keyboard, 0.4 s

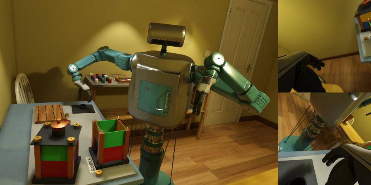R -335 502 1337, 1 100 -1, 89 -1 -46, 72, tips 15 3 124, 23 90 125, 7 90 125. L 288 284 801, 0 100 0, 42 0 91, 96, tips 15 12 123, 21 -106 124, 4 -106 125. Base. Camera 1384, 3 29 96, 99 -11 0

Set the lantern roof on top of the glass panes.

R> a12 f29 w24 q2
